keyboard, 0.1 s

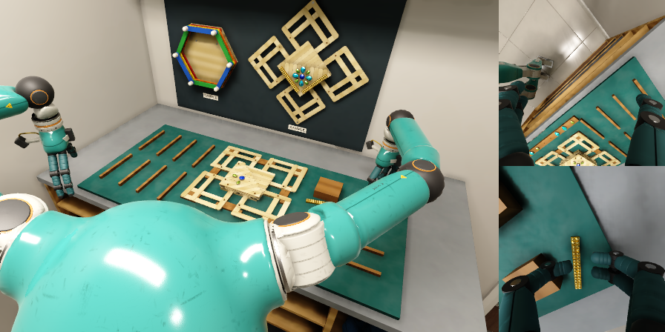R 448 656 782, 1 100 0, 80 -1 60, 24, tips 0 -21 130, 12 20 131, -12 20 130. L -477 525 650, 0 100 1, -31 -1 95, 126, tips 0 88 138, 12 -86 139, -12 -87 139. Base. Camera 1507, 1 60 80, 100 -2 0

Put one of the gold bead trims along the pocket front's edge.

R> f1
